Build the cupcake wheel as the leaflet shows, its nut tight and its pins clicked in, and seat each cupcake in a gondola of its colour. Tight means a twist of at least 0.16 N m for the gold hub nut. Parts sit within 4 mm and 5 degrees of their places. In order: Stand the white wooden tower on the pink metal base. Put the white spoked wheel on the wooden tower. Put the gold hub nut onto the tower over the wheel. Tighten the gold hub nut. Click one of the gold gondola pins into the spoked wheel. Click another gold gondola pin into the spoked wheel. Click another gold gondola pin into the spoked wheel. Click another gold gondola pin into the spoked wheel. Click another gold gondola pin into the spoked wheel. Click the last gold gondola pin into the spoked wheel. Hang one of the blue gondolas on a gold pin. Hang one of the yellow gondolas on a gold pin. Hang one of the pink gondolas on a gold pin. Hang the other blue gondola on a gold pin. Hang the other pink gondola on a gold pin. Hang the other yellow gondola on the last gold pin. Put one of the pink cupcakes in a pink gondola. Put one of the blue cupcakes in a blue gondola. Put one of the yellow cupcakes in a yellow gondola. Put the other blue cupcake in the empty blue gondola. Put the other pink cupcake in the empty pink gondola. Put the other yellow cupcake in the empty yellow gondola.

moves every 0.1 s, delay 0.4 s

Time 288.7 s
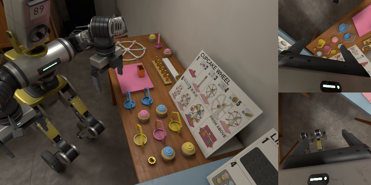C545 R421638332500600500448500415110e345582331 L480619390500600500552500585110e477595454

B530502576
B529502574
B528502570
L500500500 B526502565
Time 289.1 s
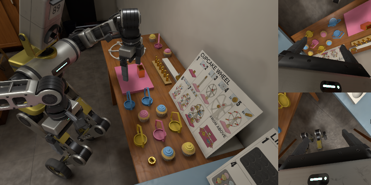C545 R452638338500600500466500406110e382582321 L498619407500600500534500594110e483595470

B523501558
B519501549
B515501539
B511500529
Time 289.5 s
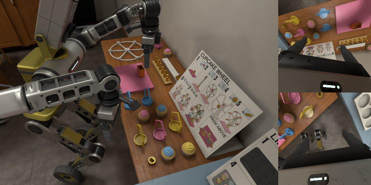C545 R487638353500600500490500401110e419582320 L515619431500600500510500599110e486595488

L500500499 B507500517
R499500498 L500500498 B503500506
hold
hold
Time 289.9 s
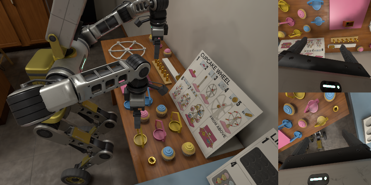C545 R501638363500600500500500400110e440582323 L520619443500600500500500600110e485595497

hold
hold
L502502499500497499465
L505504498500494498500e498496499
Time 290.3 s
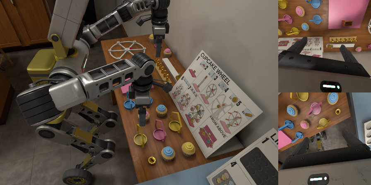C545 R502638363500600500501500400110e442582323 L521619443500600500499500600110e485595498

L509508499501491498500e496494500
L512510502501487498500e496493501
L514514506501484497500e497495504
L515517511501483497500e499501507
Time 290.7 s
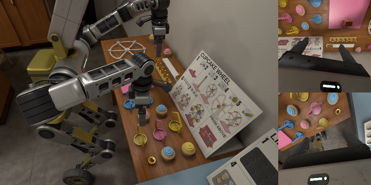C545 R502638363500600500501500400110e442582323 L522620443501600500494500600075e485595498

L516519516501483497500
L517520519501482498500
L516522522501482498500
L516523525501482498500
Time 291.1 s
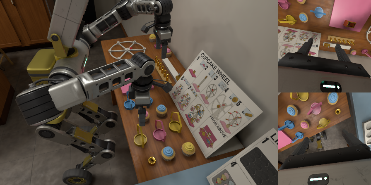C545 R502638363500600500501500400110e442582323 L529627447505600503469498595075e484593499

L515523528501482499500
L515523530501482500500
L516523531501482500500
L516524532502482499500
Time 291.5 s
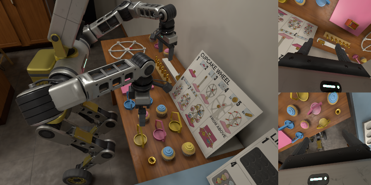C545 R502638363500600500501500400110e442582323 L536637457507600507443498582075e485597505

L515524533502482499500
L514524532501482500500
L515523530502482500500
L514522528502482499500
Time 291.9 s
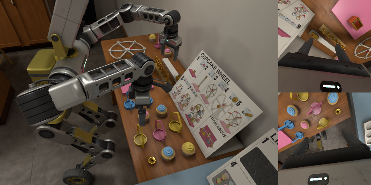C545 R502638363500600500501500400110e442582323 L542647469505599510425497566075e485602510

L513520526502483499500
L513519524503483499500
L512518520503482499500
L510516516503482499500
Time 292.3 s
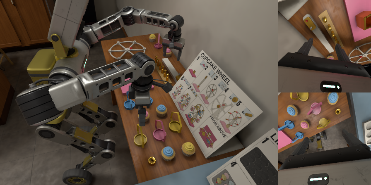C545 R502638363500600500501500400110e442582323 L549657483502599513409496542075e486608514

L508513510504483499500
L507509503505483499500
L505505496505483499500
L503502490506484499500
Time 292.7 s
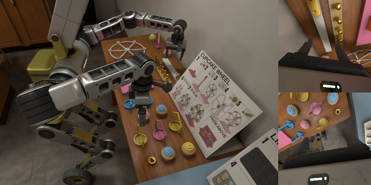C545 R502638363500600500501500400110e442582323 L554665492499598518401496516075e488613512

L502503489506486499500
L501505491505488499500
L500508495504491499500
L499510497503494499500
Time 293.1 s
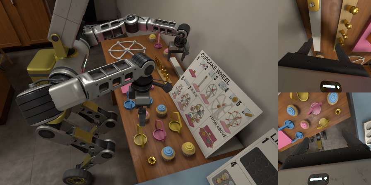C545 R502638363500600500501500400110e442582323 L556668490494596526401497487075e491615503

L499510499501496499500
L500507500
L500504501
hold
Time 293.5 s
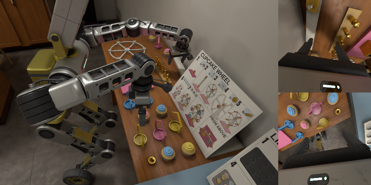C545 R502638363500600500501500400110e442582323 L556671488492595530403500475075e493617497

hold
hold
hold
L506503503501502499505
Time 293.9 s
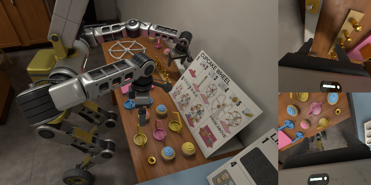C545 R502638363500600500501500400110e442582323 L556673488492595530404500474075e493618498

L512507506501504498500
L515511508501506497500
L517513509501507496500
L514513507501505496500
L510511505501504497500
L507507504
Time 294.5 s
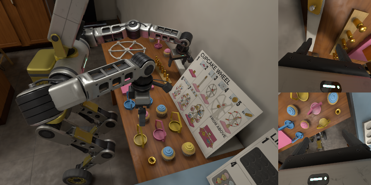C545 R502638363500600500501500400110e442582323 L560676491496595531402503479080e493621496

L505504503500501499500
L502503501500501499500
hold
hold
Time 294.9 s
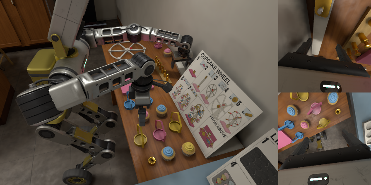C545 R502638363500600500501500400110e442582323 L565680493502595532401507485080e494624493

hold
hold
L501501501
L501503502
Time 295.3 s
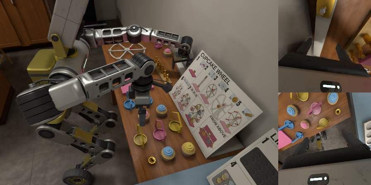C545 R502638363500600500501500400110e442582323 L566681493503595532401508486080e494624494

L500505502
L500505502
L500506502
L500506501
L500505502
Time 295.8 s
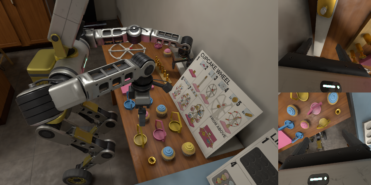C545 R502638363500600500501500400110e442582323 L566682494503595532401508486080e494625494

L501505502
L501505502
L500505501
L500505502500500499500
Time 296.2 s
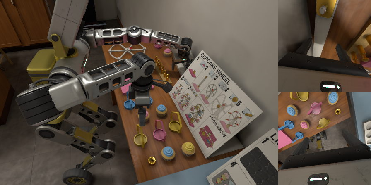C545 R502638363500600500501500400110e442582323 L566685495503595532401508486080e494626494

L501506502
L501505502
L500505501
L499504501
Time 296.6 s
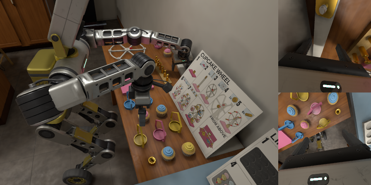C545 R502638363500600500501500400110e442582323 L566687496504595532401509486080e494628495

L498503501500501501500
L497501500500501502500
L496501499499500502500
L496501499499499502500
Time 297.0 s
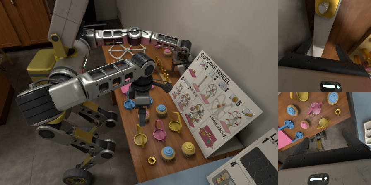C545 R502638363500600500501500400110e442582323 L566689496504595532401509486080e494629495

L497501500500500502500
L497501499500500502500
L496501499500500502500
L496501499500500502500
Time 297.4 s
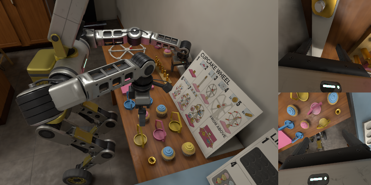C545 R502638363500600500501500400110e442582323 L565690496502595531401506486080e494629495

L497501500500500502500
L497501500500500502500
L497501500499500502500
L498500500
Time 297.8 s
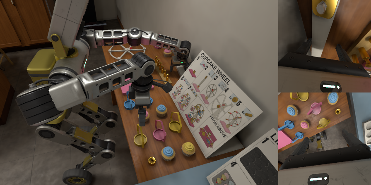C545 R502638363500600500501500400110e442582323 L563690496499595531401503486080e494629495

L499500500500500501500
hold
hold
L500500500500500500460
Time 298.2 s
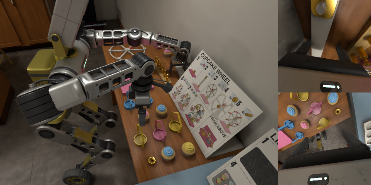C545 R502638363500600500501500400110e442582323 L562690496496595530401500486080e494630495

L500500500500500500460
L500500500500500500460
L500500500500500500460
L500500500500500500490
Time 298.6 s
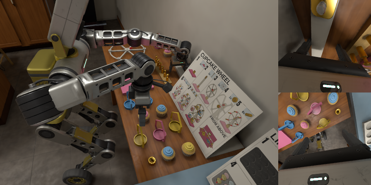C545 R502638363500600500501500400110e442582323 L562690496496595531401500487078e494630494

L500500500500500500490
L500500500500500500490
L500500500500500500490
hold
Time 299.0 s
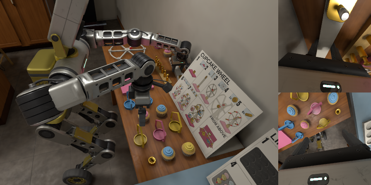C545 R502638363500600500501500400110e442582323 L562690496496595531401500486040e494630494

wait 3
L500495500
L500489500
L500481500
L499477500
L499476500
L497477501
L490478505499500498500
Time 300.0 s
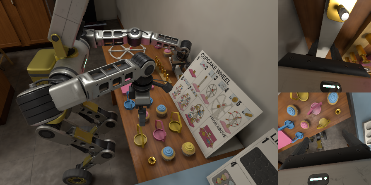C545 R502638363500600500501500400110e442582323 L562687496496595531401500486040e494627494

L481479509498500497500e487472546
L473478512498500497500e481472549
L467478514497500496500e475474551
L464477515496500495500e470479551
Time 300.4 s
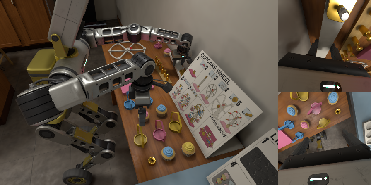C545 R502638363500600500501500400110e442582323 L560676497497595531401501487040e493620501

L461476513496499495500
L463477509496499494500
L467479505496500494500
L472482502497500495500
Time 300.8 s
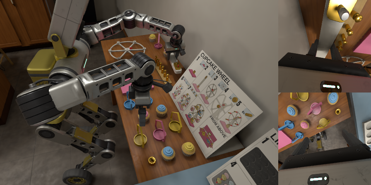C545 R502638363500600500501500400110e442582323 L549668502503596527401507487040e482609524

L478485500497500496500
L485489500498500497500
L491493500499500498500
L495496499499500499500
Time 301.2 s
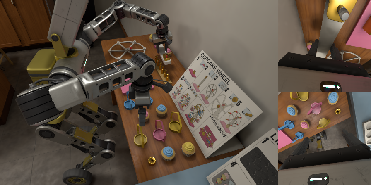C545 R502638363500600500501500400110e442582323 L533658505512597522402515486040e468605539

hold
hold
hold
B497500496
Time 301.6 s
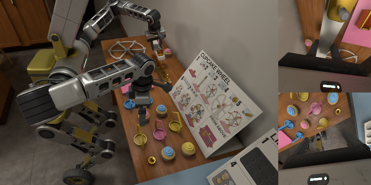C545 R502638363500600500501500400110e442582323 L527654505516597519403519485040e464605542

B488500486
B476501472
R498499499 L499498499500500499500 B464501458
R498499499 B455502446
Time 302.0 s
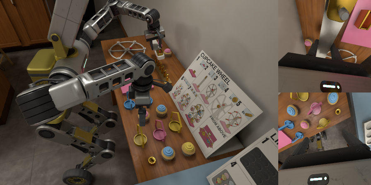C545 R501638362500600500500500400110e441582323 L527654504516597519403519486040e464605542

L499498499 B448503437
L499499499 B443504432
R499500500 L500499499 B442504430
B443504432
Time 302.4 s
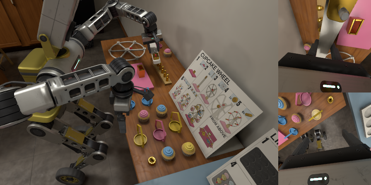C545 R473638350500600500486500401110e413582320 L519654487519597516402520500040e462605535

B447503436
L500500501 B454502444
B463502455
B474501468
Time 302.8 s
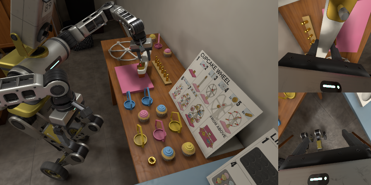C545 R428638341500600500465501406110e364582324 L503654465522597512404520521040e458605524

R502500501 L501500501 B486500482
L501500501 B497500496
B502500510
B504500522
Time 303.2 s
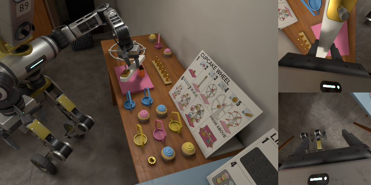C545 R402638340501600500454500411110e331582333 L491653454524597509408520533040e453605517

R501500501 L499500501 B506500533
L500500501 B507500542
R501500500 L501500501 B508501552
L499499501 B510501560
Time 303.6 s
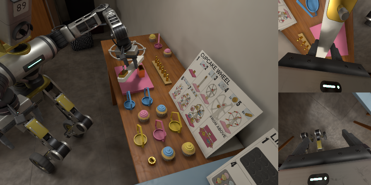C545 R406638341500600500457500410110e334582332 L491654458524597510407520530040e451605519

B511501566
R501500500 B512501571
L500499501500499500500 B513501575
B513500576
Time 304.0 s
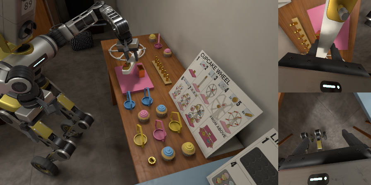C545 R428638352500600500474500404110e356582330 L491654482521597514403520513040e442605533

L500500500 B513501576
B512501574
B512501570
B511500564
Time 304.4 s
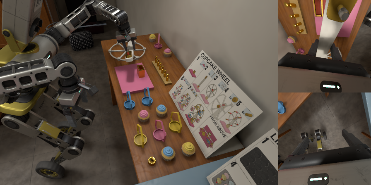C545 R453638370500600500497500400110e387582332 L484654511518597518403520489040e425605549

L500499499 B510500557
B508501548
B507501539
R499500499 B505500528
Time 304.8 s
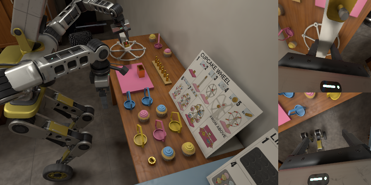C545 R470638389500600500515500401110e416582340 L474654533514597521406520471040e405605561

L501499499 B503500517
L501499498500501500500
hold
hold
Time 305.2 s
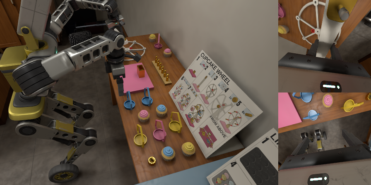C545 R479638403500600500528500404110e431582348 L464654547511597523411520459040e394605565

hold
hold
L503497494499498498500
L506494487498496496500
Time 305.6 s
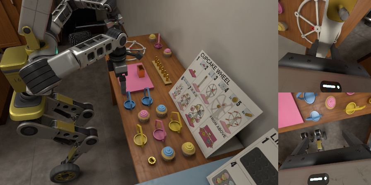C545 R479638403500600500529500404110e432582349 L464654547511597523411520459040e393605566

L509491479496494494500
L512489473494492491500
L514487469494491489500
L515486465493490488500
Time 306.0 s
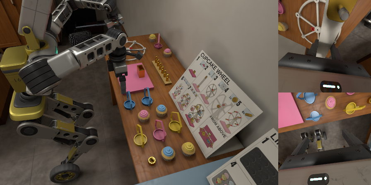C545 R479638404500600500529500404110e432582349 L465653544513597522413522456040e394604565

L516486464493489488500
L516486465493489488500e511489489
L516486465493489488500
L515486465493488488500
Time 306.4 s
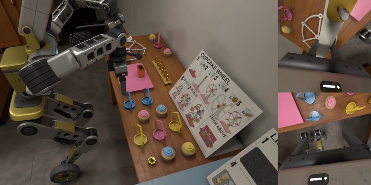C545 R479638404500600500529500404110e433582349 L471647531526595515424530442040e397602562

L515487466493488488500
L515487467493489488500
L513488468493489488500
L512489470494488488500
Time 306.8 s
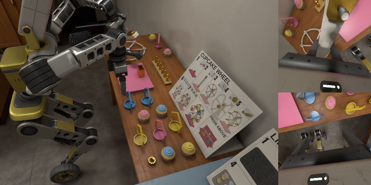C545 R479638404500600500529500404110e433582349 L478641515540591512442535427040e403598557

L511490473494489488500e509489484
L510490476493489487500
L508491481493489487500
L506492485493490487500
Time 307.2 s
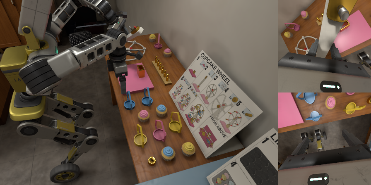C545 R479638404500600500529500404110e433582349 L485636499556582512466536413040e409594550

L505492488493491486500
L504492491493491486500
L503493494493491486500
L502493496493492486500
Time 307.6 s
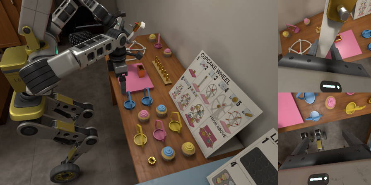C545 R479638404500600500529500404110e433582349 L489632491570571514487531406040e412591545

L501494498492492486500
L501495500493492486500
L502496500493492486500
L502497498493493487500e506501494
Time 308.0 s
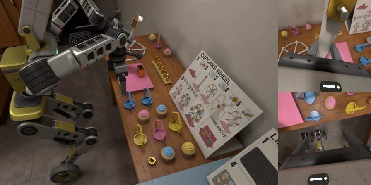C545 R479638404500600500529500404110e433582349 L490629489582556516505521402040e412590544

L503500497495494489500
L505502497496494490500
L508506496496495492500
L509508495497497495500
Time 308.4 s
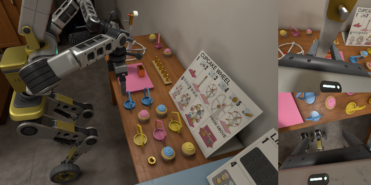C545 R479638404500600500529500404110e433582349 L491627488589540521519508402040e414592543

L507507496499498497500
L504504497
L502502498
hold
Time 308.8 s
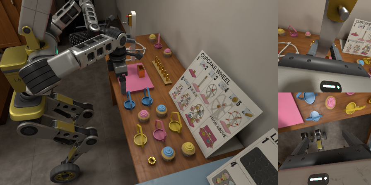C545 R479638404500600500529500404110e433582349 L494630486591532525526501403040e419594539

L501500500
hold
L500500500
hold
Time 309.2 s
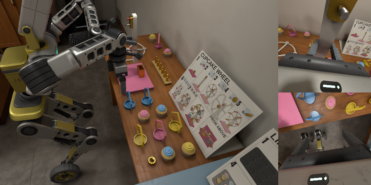C545 R479638404500600500529500404110e433582349 L495631486592531525527501404040e421595537

hold
L505501496499500500500
L511501492
L516503488
L517504487500500499500
L513506490e508503488
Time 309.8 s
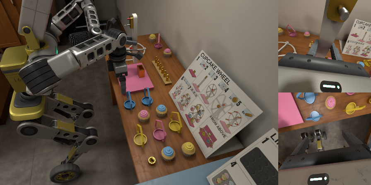C545 R479638404500600500529500404110e433582349 L495631485592531525527500404040e422595537

L507508494e505502493
L502508498e503503497
L500508499
L500508500
